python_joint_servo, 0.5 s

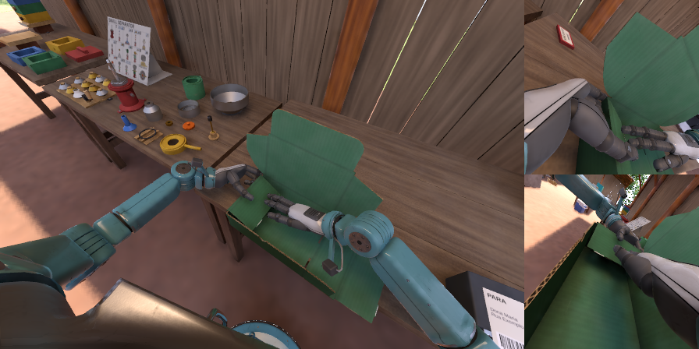R joints 32 21 -51 107 44 -56 -3, 404 37 805, -3 26 -97, 50 84 21, 30, tips 55 104 75, 27 144 97, 4 155 100. L joints 21 34 -21 81 117 -54 6, 483 153 855, -23 -97 -10, -96 21 21, 66, tips 18 7 123, 15 -104 124, 5 -43 74. Torso joints 282. Base. Head 20 50. Camera 150 26 1333, 61 22 -76, 34 -94 0
right.servo_j([0.555, 0.366, -0.893, 1.875, 0.770, -0.975, -0.061])
right.gripper.move(0.030)
right.move_thumb(0.055, 0.104, 0.075)
right.move_index(0.027, 0.144, 0.097)
right.move_middle(0.004, 0.155, 0.100)
left.servo_j([0.367, 0.600, -0.361, 1.410, 2.039, -0.948, 0.106])
left.gripper.move(0.066)
left.move_thumb(0.018, 0.007, 0.123)
left.move_index(0.015, -0.104, 0.124)
left.move_middle(0.005, -0.043, 0.074)
torso.move(0.282)
base.move(0.000, 0.000, 0.000)
head.move(0.346, 0.871)

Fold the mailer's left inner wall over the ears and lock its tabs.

right.servo_j([0.570, 0.346, -0.904, 1.851, 0.756, -1.002, -0.050])
right.gripper.move(0.029)
right.move_thumb(0.056, 0.103, 0.075)
right.move_index(0.027, 0.143, 0.097)
right.move_middle(0.004, 0.152, 0.104)
left.servo_j([0.363, 0.588, -0.356, 1.397, 2.042, -0.949, 0.082])
left.gripper.move(0.064)
left.move_thumb(0.011, 0.005, 0.123)
left.move_index(0.015, -0.105, 0.124)
left.move_middle(0.006, -0.044, 0.074)
